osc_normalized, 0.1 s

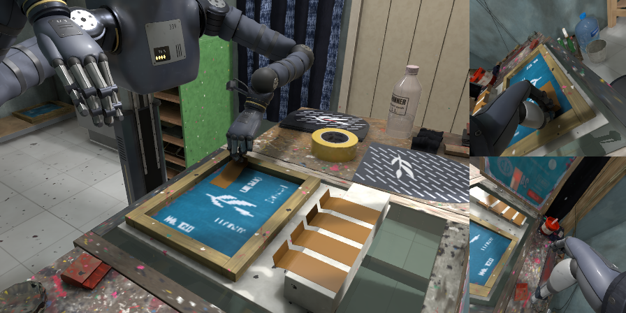R 463 -398 338, 0 0 -100, 100 0 0, 96, tips 15 -12 123, 21 106 124, 4 106 125, -13 107 122, -28 104 102. L 393 8 53, 0 0 -100, -14 99 0, 0, tips 15 -39 124, 24 -50 125, 5 -50 124, -10 -43 56, -22 -42 51. Base. Camera 999 -634 538, -61 63 -48, 72 69 -1

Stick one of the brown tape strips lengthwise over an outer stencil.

[0.000, 0.000, 0.000, 0.000, 0.000, 0.000, -1.00, 0.000, 0.000, 0.000, 0.000, 0.000, 0.000, 0.000, 0.000, 0.000, 0.000, 0.000, 0.000, 0.000, 0.000, 0.000, -0.003, 0.001, 0.005, 0.000, 0.000, 0.000, 0.99, -0.006, 0.022, 0.009, 0.003, -0.010, 0.005, 0.001, -0.009, 0.004, 0.000, 0.000, 0.000, 0.000, 0.000, 0.000, 0.000, 0.000, 0.000]
